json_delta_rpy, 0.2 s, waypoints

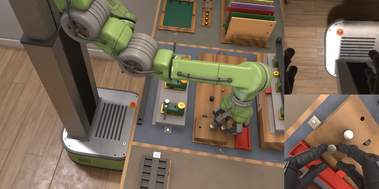R 556 -275 873, 0 0 -100, -76 65 0, 16, tips 18 -15 146, 18 17 146, -18 16 146, -18 -15 147. L 127 179 602, 0 0 -100, 0 -100 0, 126, tips 18 74 147, 18 -74 147, -18 -74 147, -18 74 147. Base. Camera 357 -750 1692, -10 55 -83, 99 17 -1

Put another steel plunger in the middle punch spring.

{"right": {"grip": 0.09, "thumb": {"thumb_x": 0.0, "thumb_y": 1.4, "thumb_z": 0.0}, "index": {"index_x": 0.0, "index_y": -1.4, "index_z": 0.0}, "middle": {"middle_x": 0.0, "middle_y": -4.0, "middle_z": 0.0}, "ring": {"ring_x": 0.0, "ring_y": 5.0, "ring_z": 0.0}}, "left": {"rotation": {"roll": 0.0, "pitch": -0.1, "yaw": 0.0}}}
